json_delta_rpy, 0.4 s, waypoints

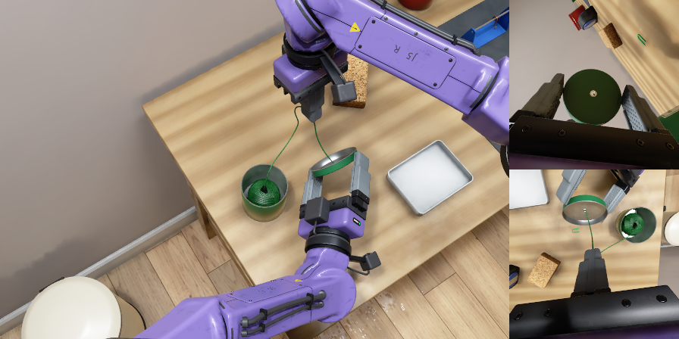R 569 -222 204, -17 -2 -98, -10 99 0, 0. L 492 -235 113, 75 -65 -14, 38 59 -71, 83. Camera 269 54 892, 34 -20 -92, -50 -86 0

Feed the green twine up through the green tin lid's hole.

{"right": {"position": {"x": -0.3, "y": -0.2, "z": 0.1}, "grip": 0.01}, "left": {"position": {"x": 12.0, "y": 2.7, "z": 3.1}, "rotation": {"roll": -0.5, "pitch": 0.7, "yaw": -0.2}, "grip": 0.78}}
